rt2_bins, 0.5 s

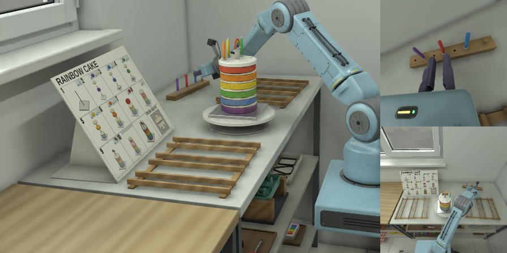R 706 -399 84, 89 -24 -38, -27 -96 -1, 15. Base. Camera -19 1576 570, 35 -88 -31, -94 -35 -5

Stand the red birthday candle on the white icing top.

0 149 122 119 128 128 126 202 128 128 128
